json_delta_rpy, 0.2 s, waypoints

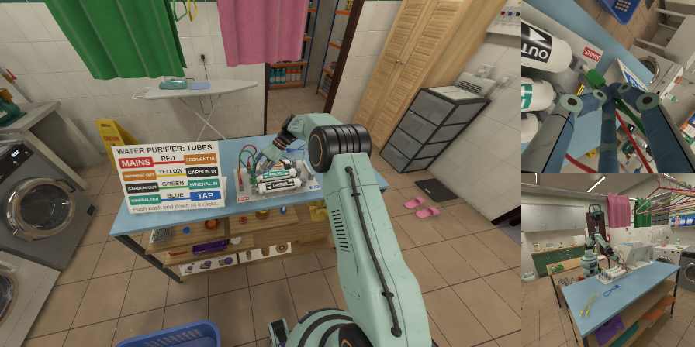R 573 106 138, -24 66 -72, -1 74 68, 0, tips 0 -2 146, 8 4 148, -7 5 148. Base. Head -12 46. Camera 50 194 686, 68 -14 -72, -20 -98 0

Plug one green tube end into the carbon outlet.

{"arm": {"position": {"x": 0.0, "y": 0.0, "z": 0.1}, "grip": 0.12, "thumb": {"thumb_x": 0.0, "thumb_y": 16.4, "thumb_z": -10.1}, "index": {"index_x": -23.6, "index_y": -12.8, "index_z": -16.9}, "middle": {"middle_x": 22.9, "middle_y": -14.3, "middle_z": -16.8}}, "base": {"forward": 0.2, "left": -0.1, "turn_left": 0.0}}
